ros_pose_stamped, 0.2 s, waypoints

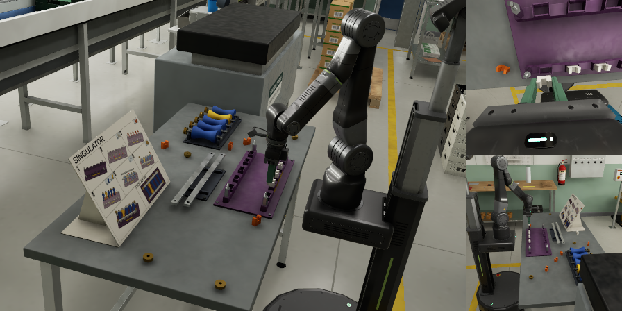R 304 101 117, 0 0 -100, 1 -100 0, 29. Base. Camera 93 1577 916, 21 -87 -44, -96 -27 9
pose: {position: {x: 0.3041, y: 0.1013, z: 0.1171}, orientation: {x: -1.000, y: -0.004, z: -0.002, w: 0.002}}
gripper: {position: 0.0293}
base: {forward: 0.0000, left: 0.0000, turn_left: 0.000}

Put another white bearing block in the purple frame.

pose: {position: {x: 0.3041, y: 0.0971, z: 0.1104}, orientation: {x: -1.000, y: 0.002, z: -0.002, w: 0.002}}
gripper: {position: 0.0003}
base: {forward: 0.0001, left: 0.0002, turn_left: 0.000}
